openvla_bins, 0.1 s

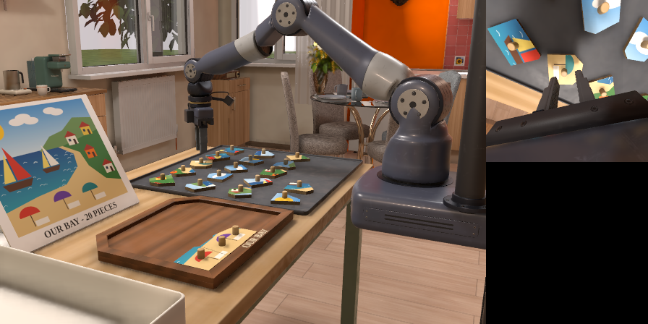R -122 -43 1459, 1 97 23, 35 21 -91, 30. Base. Camera 376, 0 -97 -24

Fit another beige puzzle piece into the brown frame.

128 130 130 128 128 128 70 128 128 128
